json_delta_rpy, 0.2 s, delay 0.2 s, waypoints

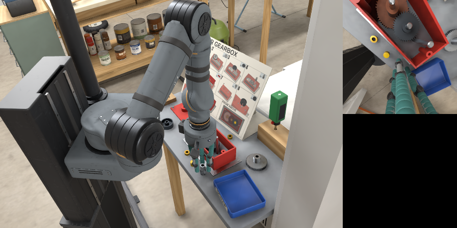R 288 118 903, 0 0 -100, 79 62 0, 30. Base. Camera 392 -555 1722, -21 74 -64, 98 17 -11

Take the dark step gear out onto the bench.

{"arm": {"position": {"x": 0.6, "y": 5.3, "z": 44.5}, "rotation": {"roll": -0.2, "pitch": -0.2, "yaw": 0.1}, "grip": 0.26}, "base": {"forward": -0.4, "left": 0.3, "turn_left": 0.0}}
